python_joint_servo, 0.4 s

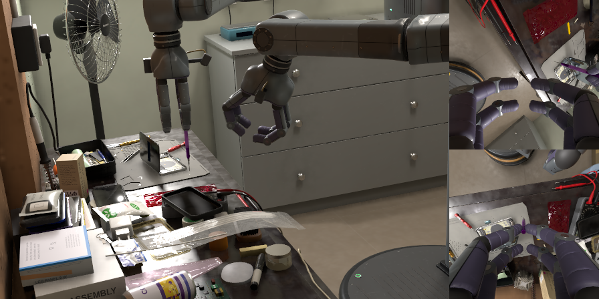R joints 87 11 -89 69 87 -90 -24, 728 43 133, 0 -1 -100, 12 99 0, 2, tips 22 -11 175, 22 10 175, -22 13 175, -22 -12 175. L joints 65 62 -73 113 -103 65 17, 571 98 94, 28 -32 -90, 78 -48 41, 20, tips 22 19 156, 22 -19 156, -22 -19 156, -22 19 156. Torso joints 558. Camera 992 1533 564, -23 -92 -32, -96 27 -8
right.servo_j([1.527, 0.184, -1.554, 1.210, 1.521, -1.566, -0.425])
right.gripper.move(0.002)
right.move_thumb(0.022, -0.011, 0.175)
right.move_index(0.022, 0.010, 0.175)
right.move_middle(-0.022, 0.013, 0.175)
right.move_ring(-0.022, -0.012, 0.175)
left.servo_j([1.133, 1.074, -1.273, 1.973, -1.802, 1.128, 0.288])
left.gripper.move(0.020)
left.move_thumb(0.022, 0.019, 0.156)
left.move_index(0.022, -0.019, 0.156)
left.move_middle(-0.022, -0.019, 0.156)
left.move_ring(-0.022, 0.019, 0.156)
torso.move(0.558)

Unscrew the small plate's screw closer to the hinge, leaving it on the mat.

right.servo_j([1.523, 0.284, -1.545, 1.302, 1.505, -1.549, 0.391])
right.gripper.move(0.000)
right.move_thumb(0.022, -0.001, 0.171)
right.move_index(0.022, -0.004, 0.169)
left.move_index(0.022, -0.019, 0.155)
left.move_middle(-0.022, -0.018, 0.155)
